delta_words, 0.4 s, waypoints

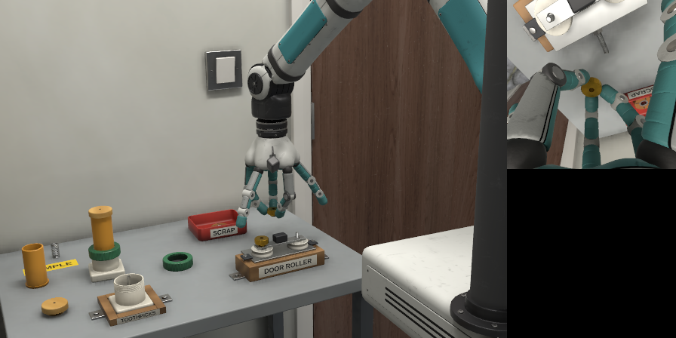R 26 414 1185, 0 100 1, -58 -1 82, 20, tips 0 -18 146, 100 -32 139, 10 15 146, -11 15 147, -99 -32 140. Base. Camera 499, -1 27 96, 100 3 0

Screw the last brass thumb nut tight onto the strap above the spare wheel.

R right 39 up 8 near 69 ccw 4 close 15t500511495i490503506m495492496r506492495l506502504 B500500500
